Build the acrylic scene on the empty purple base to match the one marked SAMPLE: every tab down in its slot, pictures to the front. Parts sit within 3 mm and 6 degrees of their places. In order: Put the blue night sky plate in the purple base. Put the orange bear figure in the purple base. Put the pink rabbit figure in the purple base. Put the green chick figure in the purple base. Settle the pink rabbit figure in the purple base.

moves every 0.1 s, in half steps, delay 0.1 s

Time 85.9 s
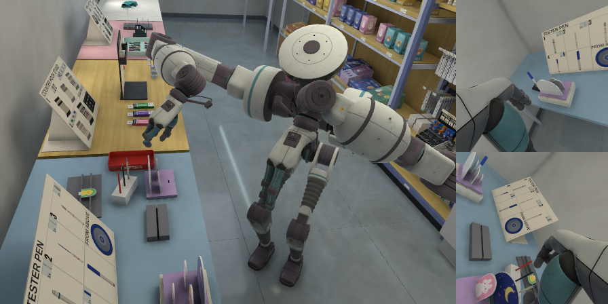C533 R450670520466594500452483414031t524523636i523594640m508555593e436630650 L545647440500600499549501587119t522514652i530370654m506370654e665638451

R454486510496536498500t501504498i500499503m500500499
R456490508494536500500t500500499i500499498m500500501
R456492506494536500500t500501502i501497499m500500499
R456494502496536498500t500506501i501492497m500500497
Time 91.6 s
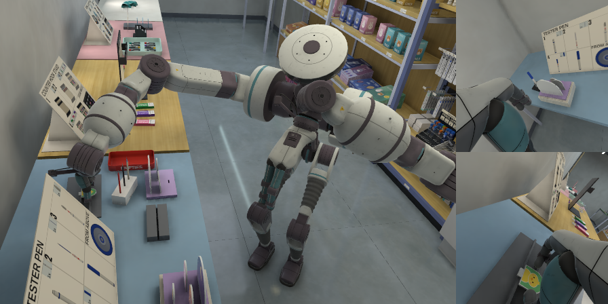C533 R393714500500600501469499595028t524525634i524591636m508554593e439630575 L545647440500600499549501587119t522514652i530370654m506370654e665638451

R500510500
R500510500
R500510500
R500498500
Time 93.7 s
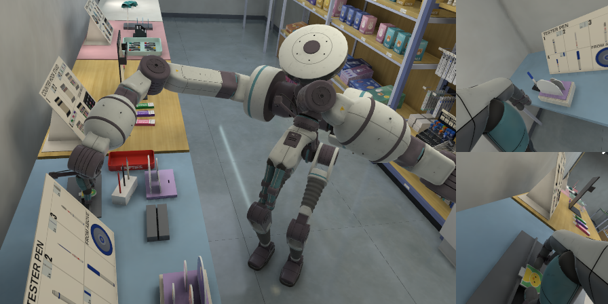C533 R394716499500600501469499595021t524529633i525587635m509554586e439631575 L545647440500600499549501587119t522514652i530370654m506370654e665638451

hold
Rm500500496
hold
Rm500501497
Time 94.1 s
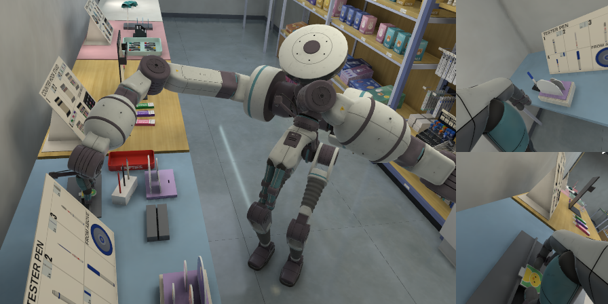C533 R394716499500600501469499595022t524529633i525587635m509554581e439631575 L545647440500600499549501587119t522514652i530370654m506370654e665638451

hold
hold
hold
R498506500
hold
R500504500
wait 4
R500500500
R498498500
R498492500
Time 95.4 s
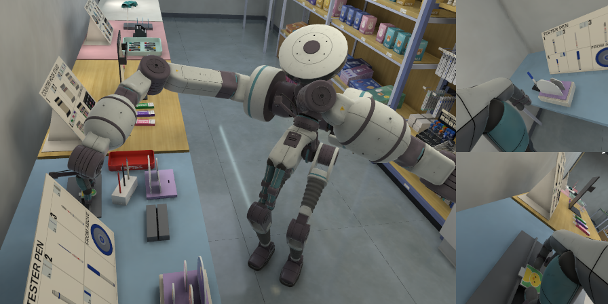C533 R394716499500600501469499595022t524529633i525587635m509555579e439631575 L545647440500600499549501587119t522514652i530370654m506370654e665638451

R500484500
R502478500500498500500
R500476500500496500500
R498480500500486500500
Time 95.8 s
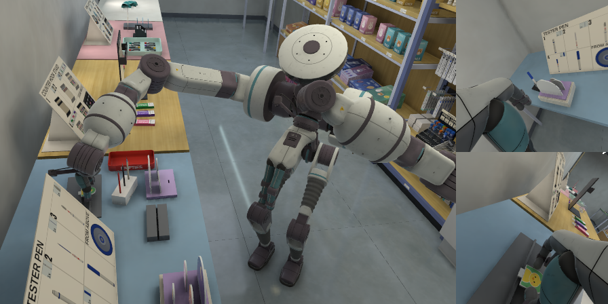C533 R394713499500600501468499595022t524529633i525587635m509555579e440630575 L545647440500600499549501587119t522514652i530370654m506370654e665638451

R498486500500478500500
R500494500500470500500
R500498500500464500500
R498500502500462500500
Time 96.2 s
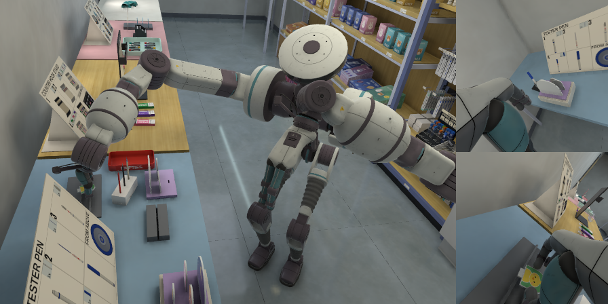C533 R393710499500600501457499590022t524529633i525587635m509555579e439627579 L545647440500600499549501587119t522514652i530370654m506370654e665638451

R498500500498462500500
R500500500498462500500
R500498500500462500500
R498500500500464500500
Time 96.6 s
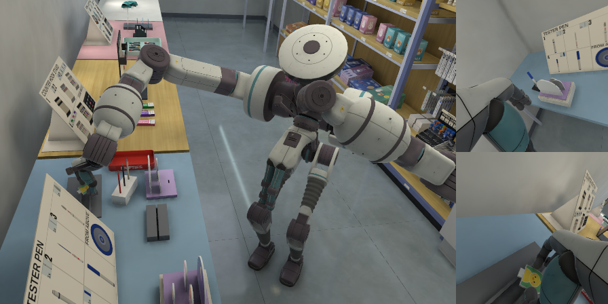C533 R393710499500600501431499573022t524529633i525587635m509555579e438624586 L545647440500600499549501587119t522514652i530370654m506370654e665638451

R498500500498464500500
R498500500498462500500
R498500502498462500500e488504545
R498500500498462500500
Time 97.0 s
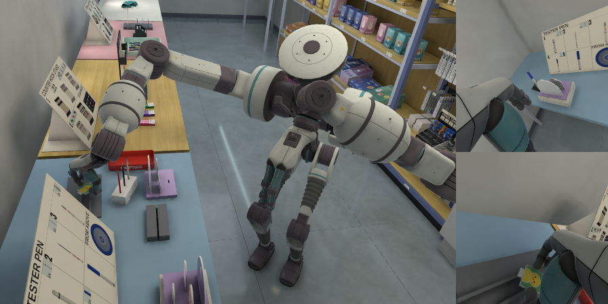C533 R393710499499600501414499551022t524529633i525587635m509555579e436622593 L545647440500600499549501587119t522514652i530370654m506370654e665638451

R498502500500464500500
R500500500500464500500
R500500502498462500500
R500500500498462500500
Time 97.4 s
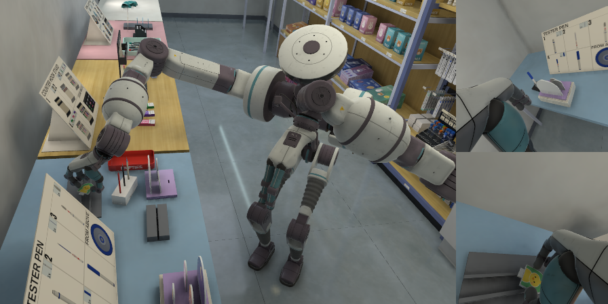C533 R393710499499600502403499526022t524529633i525587635m509555579e435623601 L545647440500600499549501587119t522514652i530370654m506370654e665638451

R498500502498462500500
R498498500498462500500
R498500500498464500500
R498502500500464498500
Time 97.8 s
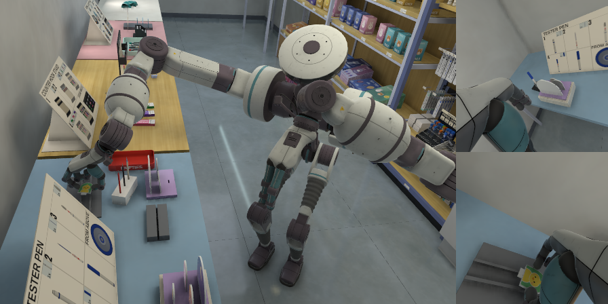C533 R392710499498600501400498497022t524529633i525587635m509555579e433624611 L545647440500600499549501587119t522514652i530370654m506370654e665638451

R498500500500462498500
R498500500498462500500
R498500502498462500500
R498500502498462498500
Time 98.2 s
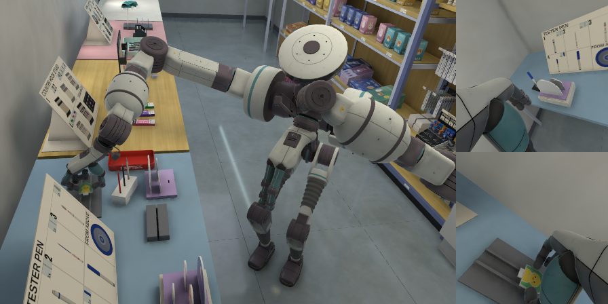C533 R392710499498600501405498470022t524529633i525587635m509555579e432627619 L545647440500600499549501587119t522514652i530370654m506370654e665638451

R498500500498462498500e494526538
R498500500498464500500
R496502502498464500500
R498500500498462498500
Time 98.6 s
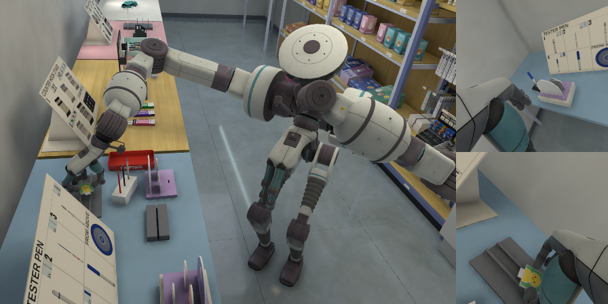C533 R392710499498600500416498445022t524529633i525587635m509555579e431631626 L545647440500600499549501587119t522514652i530370654m506370654e665638451

R498500500500462498500
R498500500500462498500
R498502500500462498500
R498502500498464498500
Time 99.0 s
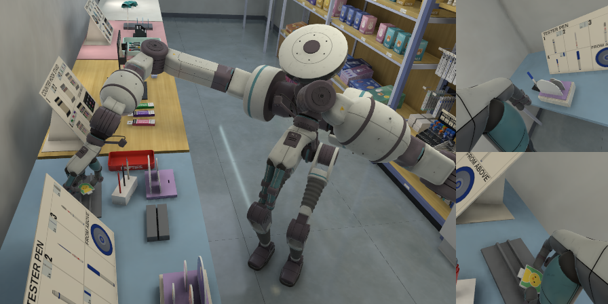C533 R391710499498600500435499424022t524529633i525587635m509555579e431633631 L545647440500600499549501587119t522514652i530370654m506370654e665638451

R498500500498464498500
R498498500500462500500
R498498500500462500500
R498500500500462498500
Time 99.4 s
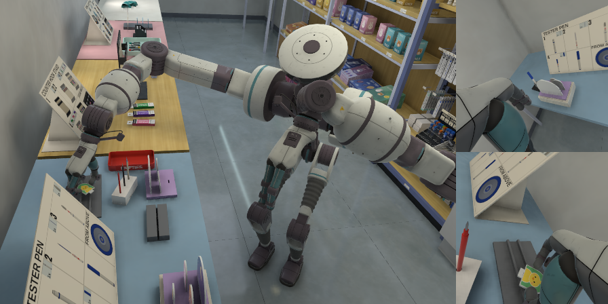C533 R391710499498600499455499411022t524529633i525587635m509555579e431636632 L545647440500600499549501587119t522514652i530370654m506370654e665638451

R498500500498462498500
R498500500498462498500
R498500500500462500500t501503499m500501499
R498500500500462500500
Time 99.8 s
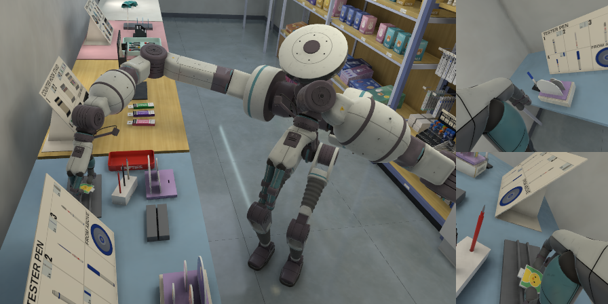C533 R391710499499600498482498402022t524529633i525587635m509555579e430639632 L545647440500600499549501587119t522514652i530370654m506370654e665638451

R500500500500466498500
R500502500500478498500
hold
R500500500
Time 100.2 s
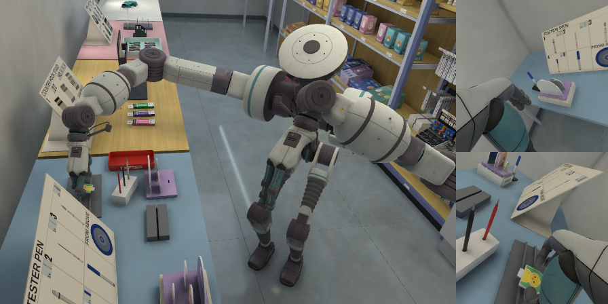C533 R391710499499600498508498400022t525529633i525587635m509556579e429641628 L545647440500600499549501587119t522514652i530370654m506370654e665638451

hold
R500500500500498500500
R498500500500486500500
R498502500500474500500
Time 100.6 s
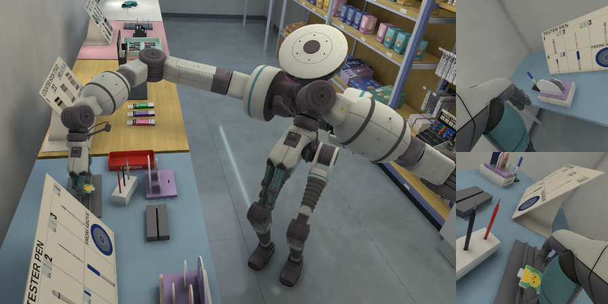C533 R391710499499600498509498400022t525529633i525587635m509556579e429641628 L545647440500600499549501587119t522514652i530370654m506370654e665638451

R500508498500472500500
R500514500500478500500
R498514500502488500500
R500510500
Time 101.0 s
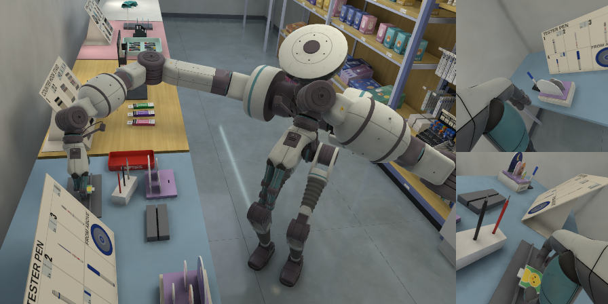C533 R390711499499600498525498403022t525529633i525587635m509556579e429643624 L545647440500600499549501587119t522514652i530370654m506370654e665638451

R500504500
hold
hold
hold
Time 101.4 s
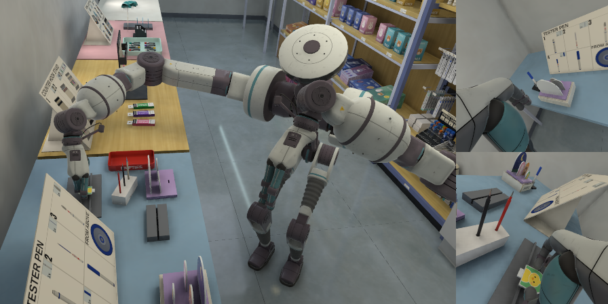C533 R390713499499600499528499404022t525529633i525587635m509556579e429644623 L545647440500600499549501587119t522514652i530370654m506370654e665638451

R500502500
R500504500
R500506500
R500506500
R500508500
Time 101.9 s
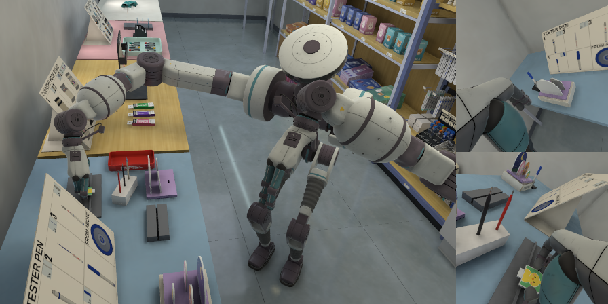C533 R390714499499600499528499404022t525529633i525587635m509556579e429644623 L545647440500600499549501587119t522514652i530370654m506370654e665638451

R500510500
R500510500
R500508498
R500508500
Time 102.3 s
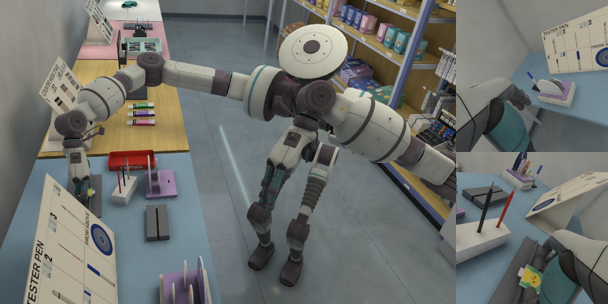C533 R390715499500600499528499404022t525529633i525587635m509556579e429644623 L545647440500600499549501587119t522514652i530370654m506370654e665638451

R500500500
hold
hold
hold
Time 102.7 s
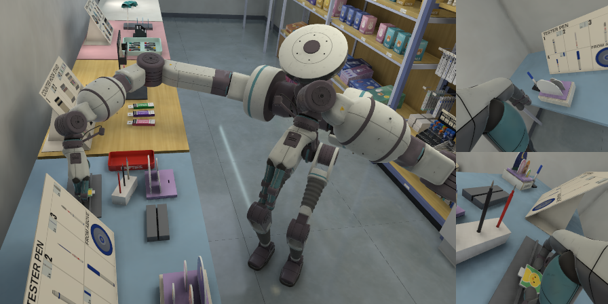C533 R390716499500600499528499404022t525529633i526587635m509556579e429645623 L545647440500600499549501587119t522514652i530370654m506370654e665638451

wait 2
Rt499503499
Rt500501500i500498500
Rt501500500i500501500
Rt500499500
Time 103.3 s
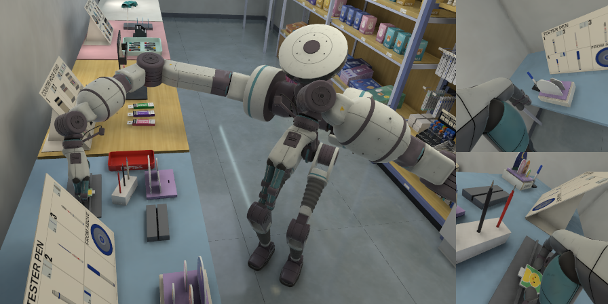C533 R390716499500600499528499404022t525529634i525587635m509556579e429645623 L545647440500600499549501587119t522514652i530370654m506370654e665638451

hold
Rt500498500i500502500
Rt500498500i500502500
Rt499496500i499504500m500499505
Rm500500507
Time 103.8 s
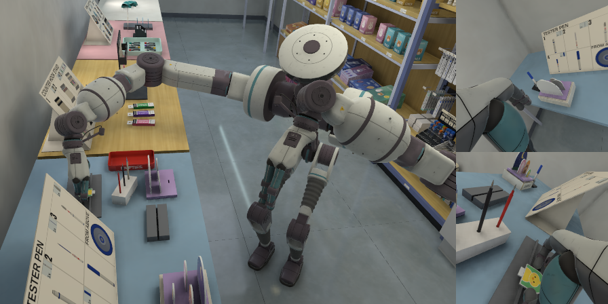C533 R390716499499600499528499404026t525526634i525589635m509556579e429645623 L545647440500600499549501587119t522514652i530370654m506370654e665638451

Rm500500507
Ri500501500m500500507
Rm500499506
Rm500499505
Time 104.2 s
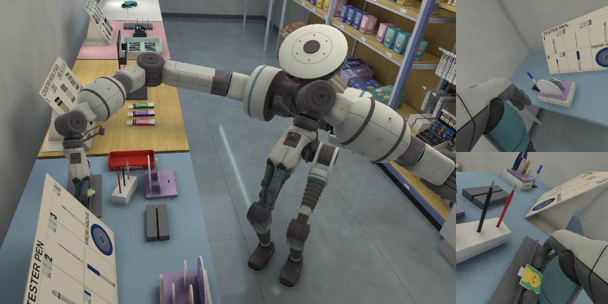C533 R390716499499600499528499404030t524523634i525592635m509555587e429645623 L545647440500600499549501587119t522514652i530370654m506370654e665638451

R500498500
R500494500m500500502
R500488500
R500482500
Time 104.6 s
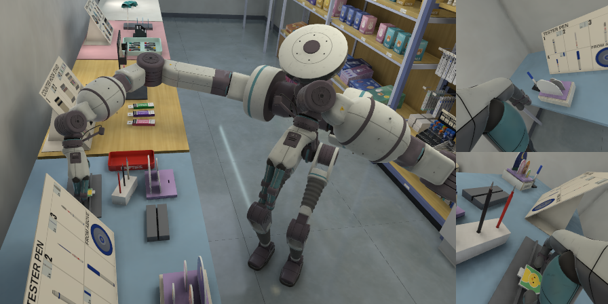C533 R390715499499600499528499404030t524523634i525592635m509554592e429644623 L545647440500600499549501587119t522514652i530370654m506370654e665638451

R500478500500500498500
R500478500500500496500
R498480500503500490500
R496482498507500484500
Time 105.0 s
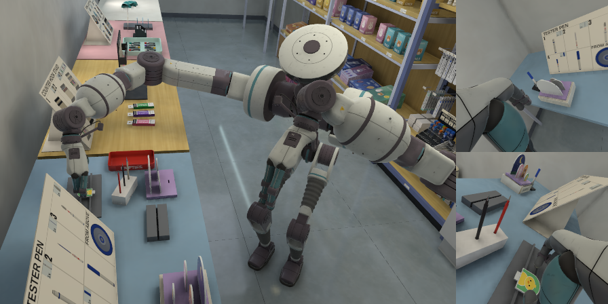C533 R390710499502600499528498404030t524523634i525592635m508554593e429643623 L545647440500600499549501587119t522514652i530370654m506370654e665638451

R494484496509500476500
R494488498511498471500
R494492498510498469500
R494490496510500469500
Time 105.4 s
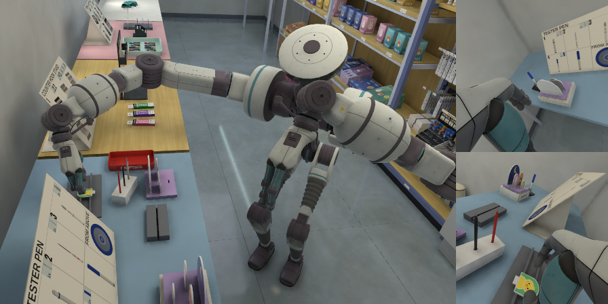C533 R390707499519598505529499404030t524523634i525592635m508554593e429643615 L545647440500600499549501587119t522514652i530370654m506370654e665638451

R494492498509500476500
R498494498507500484500
R500498500503500490500
R500500500
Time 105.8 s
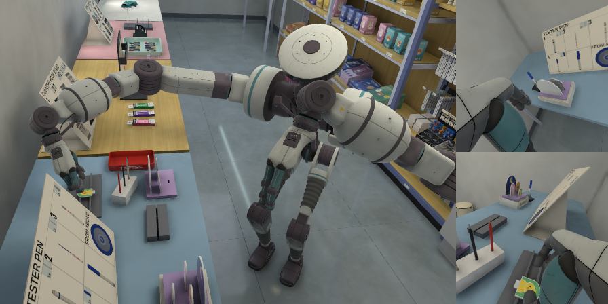C533 R390705499535593510529499404030t524523634i525592635m508554593e429645604 L545647440500600499549501587119t522514652i530370654m506370654e665638451

hold
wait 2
Rt500500501i499502503
Rt500494510i497510512
Rt501480518i497524518
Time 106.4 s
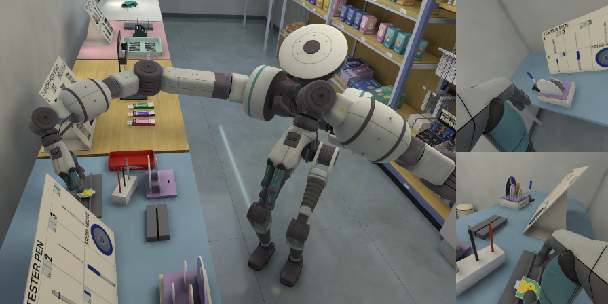C533 R390705499536593510529499404030t524523634i524593636m508554593e429646603 L545647440500600499549501587119t522514652i530370654m506370654e665638451

Rt499469516i498530513
Rt500470507i500524504
Rt497483500
hold
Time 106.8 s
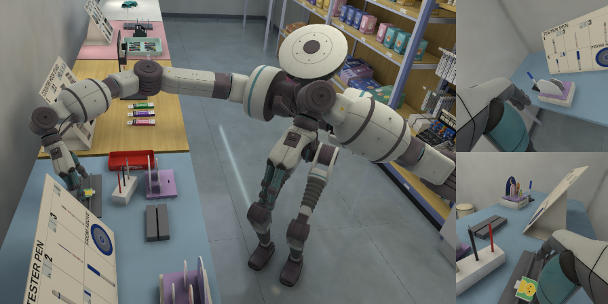C533 R390705499536593510529499404071t524497653i521624654m508554593e429646603 L545647440500600499549501587119t522514652i530370654m506370654e665638451

hold
Rt499499500
Rt499507502i500498501
Rt500511502i500495502
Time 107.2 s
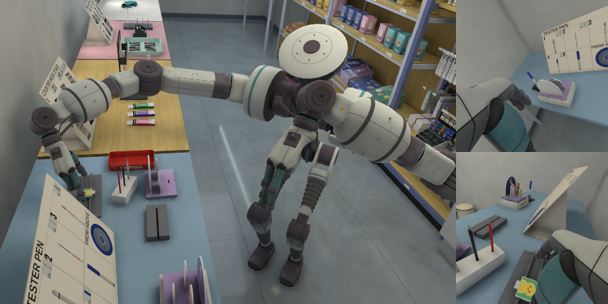C533 R390705499536593510529499404085t522486652i521628653m508554593e429646603 L545647440500600499549501587119t522514652i530370654m506370654e665638451

Rt500514501i500492501
Rt500511500i500490501
Rt500509499i500491499
Rt500509500
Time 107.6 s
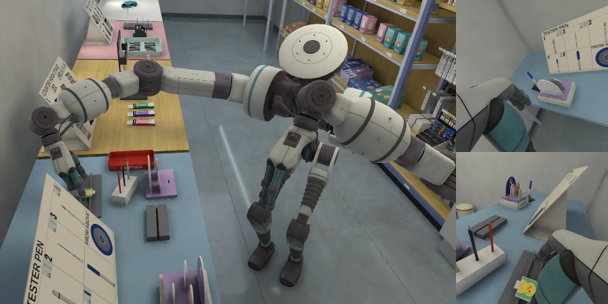C533 R390705499536593510529499404065t522501654i522618656m508554593e429646603 L545647440500600499549501587119t522514652i530370654m506370654e665638451

Rt500510500i500494499
Rt500511500i500493500
Rt500509500i500490500
Rt500503500i500490500
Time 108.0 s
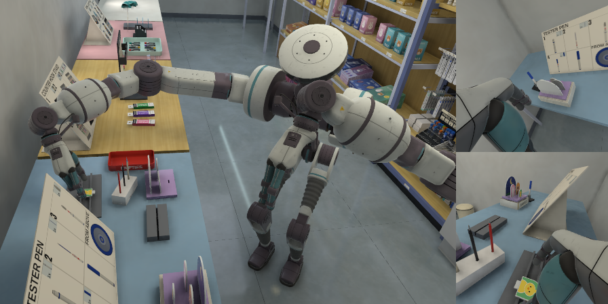C533 R390705499536593510529499404048t522513653i522609655m508554593e429646603 L545647440500600499549501587119t522514652i530370654m506370654e665638451

Rt500502500i500495500
Rt500498500i499500500
Rt500508499i500491499m500500499
Rt499500500i500498500m500500501
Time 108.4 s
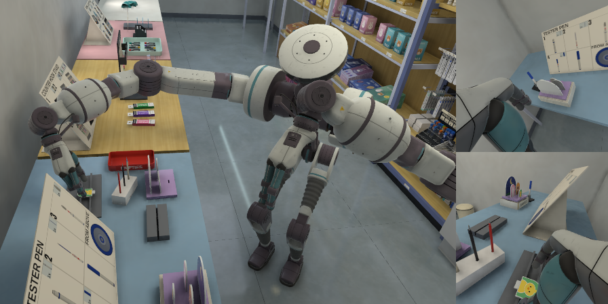C533 R390705499536593510529499404040t522517653i521600655m508554593e429646603 L545647440500600499549501587119t522514652i530370654m506370654e665638451

Rt500505500i501495500m500500499
Rt500498500i500502500m500500501
Ri500501500
hold
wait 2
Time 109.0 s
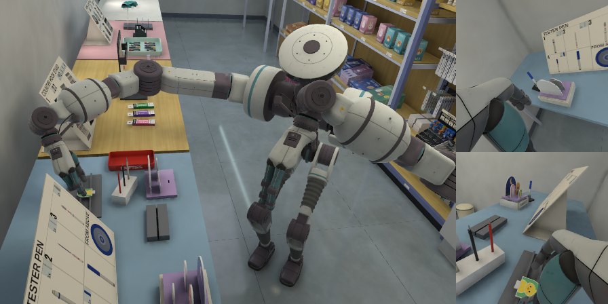C533 R390705499536593510529499404037t521519653i522597654m508554593e429646603 L545647440500600499549501587119t522514652i530370654m506370654e665638451

hold
R500504500
R500506500
R500508502
R498510502
R498512502
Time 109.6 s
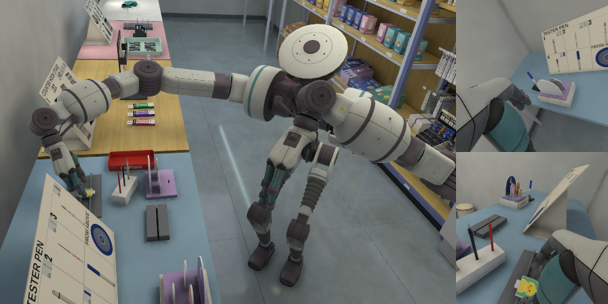C533 R390706499536593510529499404037t521519653i522597654m508554593e429646603 L545647440500600499549501587119t522514652i530370654m506370654e665638451

R500512500
R500510500502502500500
R500510502
R500510502
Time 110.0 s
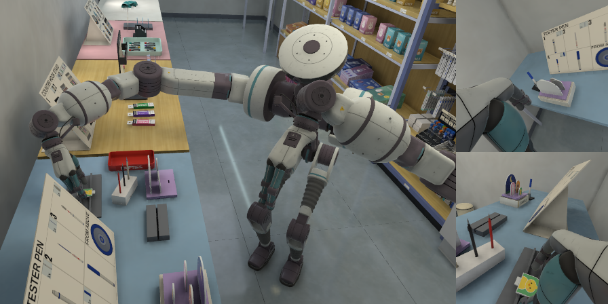C533 R390709499536593510529499404037t521519653i522597654m508554593e429647603 L545647440500600499549501587119t522514652i530370654m506370654e665638451

R500512502
R500510500
R500510500
R500510500
